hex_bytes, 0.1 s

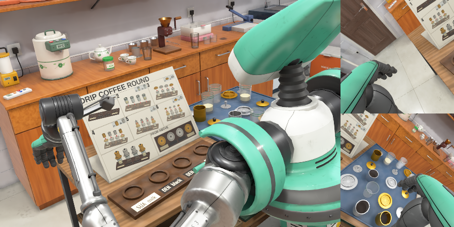R 399 414 1156, -3 100 -1, -63 0 77, 96, tips 15 -12 123, 21 106 124, 4 106 125, -13 107 122, -28 104 102. L -269 442 653, 0 100 0, 63 0 -78, 96, tips 15 12 123, 21 -106 124, 4 -106 125, -13 -107 122, -28 -104 102. Base. Camera 685, -3 43 90, 100 7 0

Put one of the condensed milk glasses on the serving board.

7F582880D809835800000800800800800800800800800800800800800800800800800800800800800800000800800800800800800800800800800800800800800800800800800
